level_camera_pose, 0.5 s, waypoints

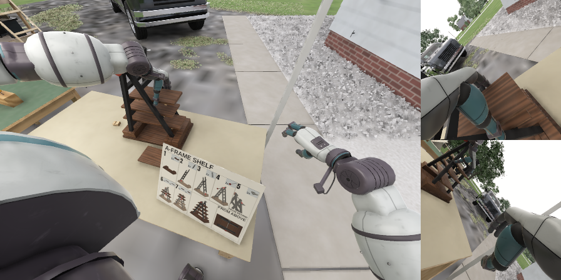R 339 485 393, 10 79 60, -47 -49 73, 64, tips 21 16 153, 34 100 154, 9 100 154. L -247 453 681, -15 99 5, -26 0 -96, 117, tips 21 10 153, 30 -128 154, 6 -127 155. Base. Head 34 50. Camera 1474, 0 77 64, 100 0 0
R585621348510579560453451573064t500500500i500500500m500500500 L438613420485599505474500404117t500500500i500500500m500500500 B500500500 E500500

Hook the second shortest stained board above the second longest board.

Rm500499500 L440613420485599505473500404119t500504499i500498500m500497500
